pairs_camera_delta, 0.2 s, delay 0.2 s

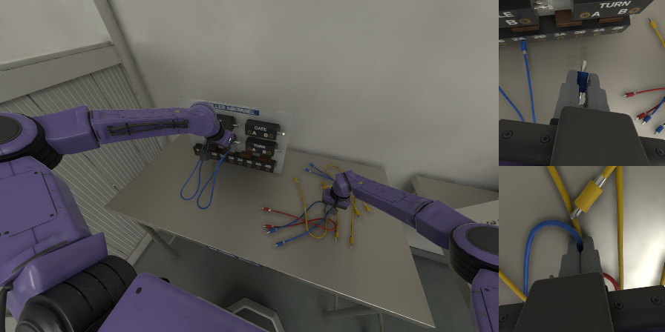R 353 199 753, 1 68 74, 93 27 -26, 5. L -69 -74 655, 31 28 91, 82 41 -41, 13. Base. Head 20 46. Camera 690, 0 -70 -72

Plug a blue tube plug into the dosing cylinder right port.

R: position x=+1 y=+0 z=+4 rotation rx=+0.4 ry=+0.2 rz=+0.1 grip=-5 | L: position x=-53 y=-77 z=+27 rotation rx=-0.2 ry=-12.1 rz=-11.8 grip=-13 | head pan=-0.1 tilt=+0.0
